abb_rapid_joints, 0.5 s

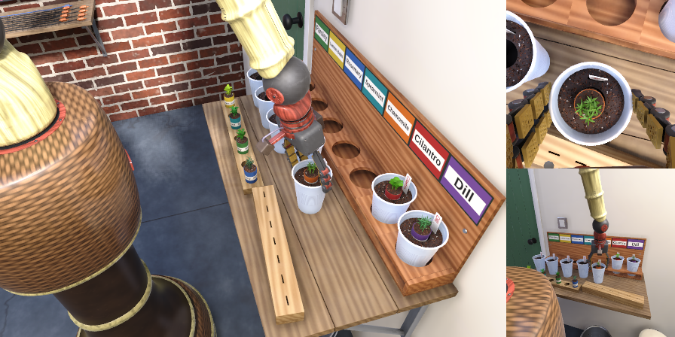R joints 32 22 48 84 35 15 -66, 550 -276 115, 26 1 -97, 2 -100 0, 88. Torso joints 419. Base. Camera 169 -741 722, 32 64 -70, 86 -50 -6
MoveAbsJ [32.0,22.3,48.3,84.5,35.1,14.6,-66.2], vmax, fine, tool0;
g_MoveTo 88.0;
Set_torso [419.0];
Set_base [0.0,0.0,0.0];

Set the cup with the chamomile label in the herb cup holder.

MoveAbsJ [30.4,23.9,37.7,86.3,23.1,20.3,-51.6], vmax, fine, tool0;
g_MoveTo 83.1;
Set_base [-0.1,-0.1,0.0];
